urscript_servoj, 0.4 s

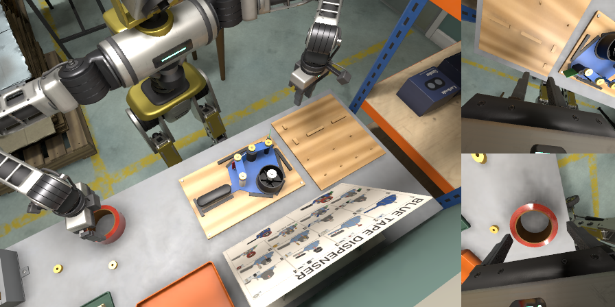R joints 105 105 -107 130 -95 90 -47, 264 -404 924, 0 0 -100, -96 29 0, 110. L joints 100 67 -88 122 99 -97 -121, 360 262 1010, 1 -1 -100, 5 -100 1, 35. Torso joints 401. Base. Camera 653 -209 1659, -38 26 -89, 61 79 -3
servoj([1.8267, 1.8242, -1.8731, 2.2775, -1.6556, 1.5699, -0.8156]) # right
rq_move(0) # right
servoj([1.7413, 1.1689, -1.5293, 2.1315, 1.7343, -1.6921, -2.1188]) # left
rq_move(173) # left
set_torso([0.401])
set_base([0.000, 0.000, 0.0000])

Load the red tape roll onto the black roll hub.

servoj([1.8276, 1.8243, -1.8714, 2.2779, -1.6548, 1.5724, -0.8153]) # right
servoj([1.7254, 1.3190, -1.5323, 2.1374, 1.7065, -1.7069, -2.2651]) # left
set_base([0.000, 0.000, -0.0002])
